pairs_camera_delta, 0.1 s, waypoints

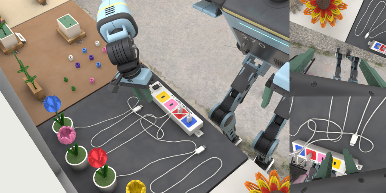R 0 3 1101, 33 65 68, -84 -12 53, 27. L 323 44 728, 7 62 78, -72 -51 47, 110. Base. Camera 1718, -7 -62 -78

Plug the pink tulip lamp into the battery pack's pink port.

R: position x=-29 y=+3 z=+7 rotation rx=+21.8 ry=+9.6 rz=+9.0 | L: position x=+0 y=+0 z=+0 | base forward=+0 left=+0 turn_left=+0.0
